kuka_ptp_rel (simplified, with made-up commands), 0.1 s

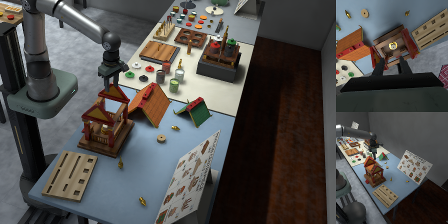R joints 55 8 50 105 -7 71 17, 458 -69 1191, 0 0 -100, -34 -94 0, 42. Torso joints 576. Base. Camera 990 -1183 2149, -17 73 -66, 95 31 10

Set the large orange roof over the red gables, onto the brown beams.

PTP_REL {A1 -2.35, A2 0.70, A3 -0.09, A4 -0.12, A5 -0.40, A6 -0.39, A7 6.34}
